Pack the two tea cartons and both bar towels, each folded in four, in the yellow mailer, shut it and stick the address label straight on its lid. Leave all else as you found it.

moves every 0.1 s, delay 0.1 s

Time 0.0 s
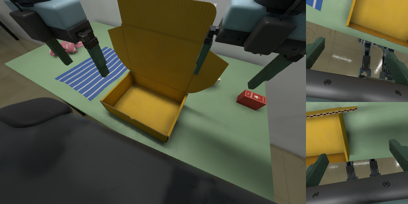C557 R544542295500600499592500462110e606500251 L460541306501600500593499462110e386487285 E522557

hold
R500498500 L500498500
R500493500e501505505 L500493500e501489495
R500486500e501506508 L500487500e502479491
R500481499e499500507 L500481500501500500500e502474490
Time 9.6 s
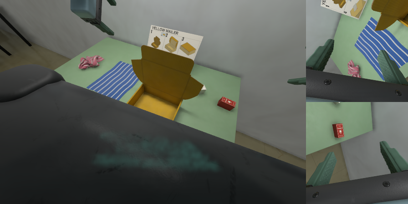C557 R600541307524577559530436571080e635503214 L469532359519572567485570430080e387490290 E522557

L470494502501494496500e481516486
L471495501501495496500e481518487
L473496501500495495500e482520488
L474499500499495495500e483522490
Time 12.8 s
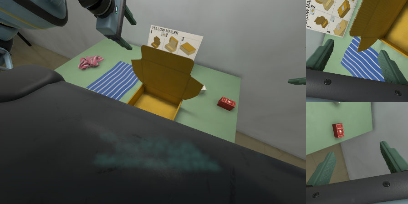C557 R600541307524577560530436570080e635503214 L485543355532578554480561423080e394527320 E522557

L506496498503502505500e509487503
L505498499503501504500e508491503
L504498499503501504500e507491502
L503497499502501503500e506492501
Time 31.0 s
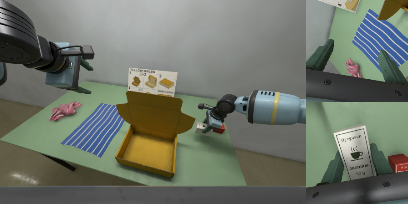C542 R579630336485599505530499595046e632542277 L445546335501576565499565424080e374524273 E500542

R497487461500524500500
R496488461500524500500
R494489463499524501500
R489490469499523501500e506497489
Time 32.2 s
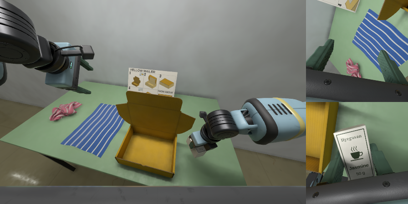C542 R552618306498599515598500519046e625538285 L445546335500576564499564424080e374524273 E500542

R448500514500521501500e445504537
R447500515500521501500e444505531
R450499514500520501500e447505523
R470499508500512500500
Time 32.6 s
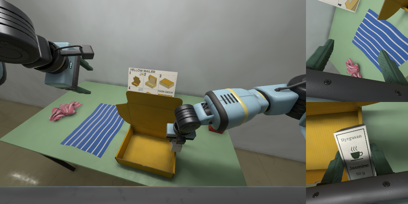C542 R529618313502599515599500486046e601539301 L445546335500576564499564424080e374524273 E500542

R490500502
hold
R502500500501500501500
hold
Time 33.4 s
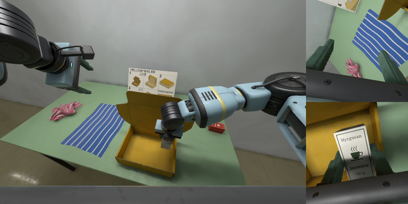C542 R521619315504599515597500476046e593540305 L445546335501576565499565424080e374524273 E500542

R499538514
R500535514
R502531513e494516501
R503528512e494513501
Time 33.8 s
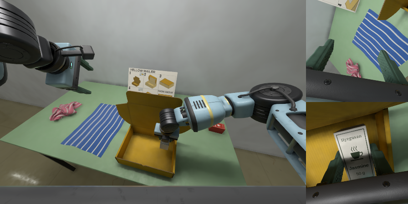C542 R521634321504599515597500476046e590550305 L445546335501576564499564424080e374524273 E500542

R502524508
R501521504
R501519503
R500517501500500500508
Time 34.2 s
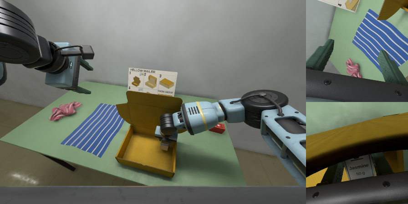C542 R522644324504599515597500476046e588556305 L445546335501576564499564424080e374524273 E500542

R500510500
hold
hold
hold
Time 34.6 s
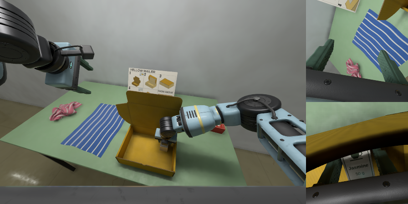C542 R522649325504599515597500476054e587559305 L445546335501576565499565424080e374524273 E500542

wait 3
R500497500
R500480499
R500461497e507475501
R502454495500499500500e509469500
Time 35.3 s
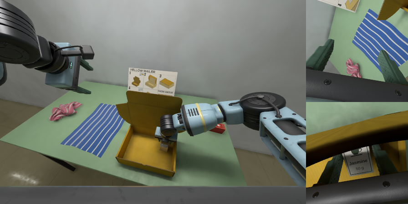C542 R522646324503599515597500476054e588557305 L445546335501576564499564424080e374524273 E500542

R508458493500496500532
R522467488500490499500
R537475484500484499500
R549482480500479500500
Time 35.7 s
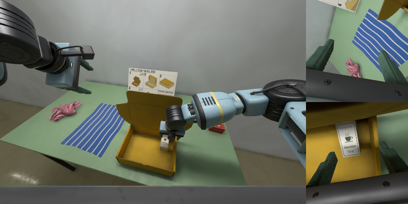C542 R529627320502599516599500486084e596545303 L445546335501576564499564424080e375524273 E500542

R555486478499476500500e559484465
R556489479499475499500e557486458
R555490483500476499500e554491451
R554493493500476500500e547495449
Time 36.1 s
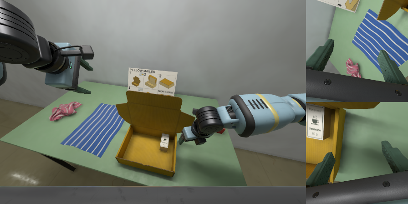C542 R552620311496599515598500522086e621538289 L445546335501576565499565424080e374525273 E500542

R553498502499477499500
R551502515500478499500
R550504525500479499500
R549508532500479499500
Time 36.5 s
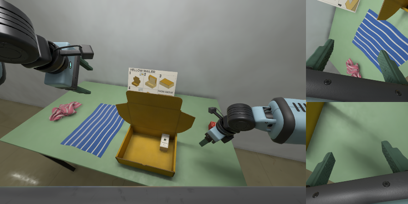C542 R574619314491599513585500553086e638538267 L445546335501576565499565424080e374524273 E500542

R548509537500479499500
R548509539500480499500e498501503
R548509540500480499500e495501509
R548510540501479500500e492504515
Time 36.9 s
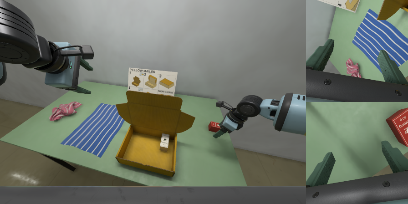C542 R593623328488599510568501574086e641540263 L445546335501576565499565424080e374524273 E500542

R547511538500480499500
R545509537501481499500
R542508535501482499500
R529506523500487499500
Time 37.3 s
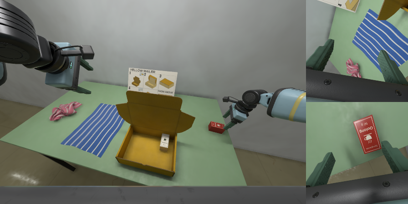C542 R616628347485599506540500591086e636543271 L445546335501576565499565424080e374524273 E500542

R511502510
R502500502
hold
hold
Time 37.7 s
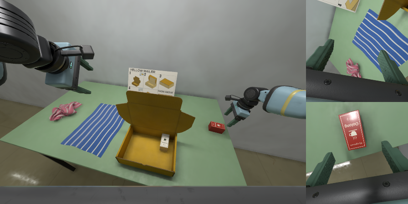C542 R621629351485599505533500594086e633546276 L445546335501576565499565424080e374524273 E500542

hold
R492516502500500500497
R485530503500500500496
R484535502e489513512
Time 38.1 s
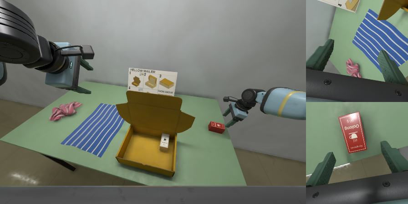C542 R620631351485599505533500594083e632547277 L445546335501576565499565424080e374524273 E500542

R488532503501500500497e489512511
R492530502
R495527501500500500497
R498517501
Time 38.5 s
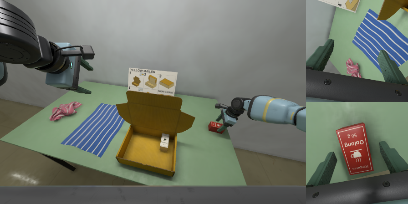C542 R614647352485599505533500594076e627554282 L445546335501576565499565424080e374524273 E500542

R499506500500500500497
hold
R500499500500500500497
hold
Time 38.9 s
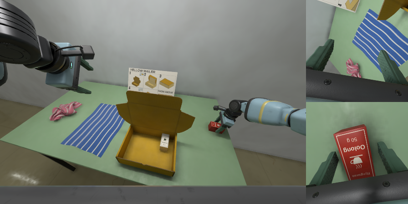C542 R614650352485599505533500594070e626556283 L445546335501576565499565424080e374524273 E500542

R500500500500500500497
hold
R501500500500500500497
R500500500
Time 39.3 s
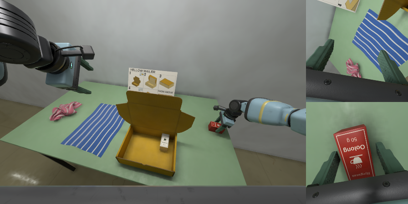C542 R614650352485599505533500594064e626556283 L445546335501576564499564424080e374524273 E500542

R500500500500500500497
hold
R500500500500500500497
hold
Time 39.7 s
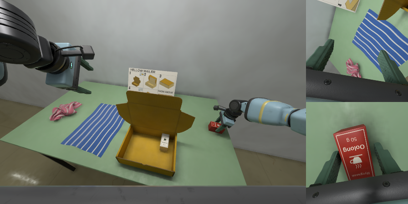C542 R614650352485599505533500594058e626556283 L445546335501576564499564424080e374524273 E500542

R500500500500500500497
hold
R500500500500500500497
hold
